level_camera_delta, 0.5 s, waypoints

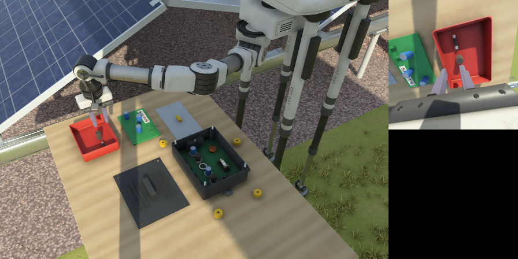R -335 838 892, 0 100 0, -87 0 -50, 30. Base. Camera 914, 0 70 71, 100 0 0

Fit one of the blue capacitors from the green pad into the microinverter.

R571501585500501499500 B500500500
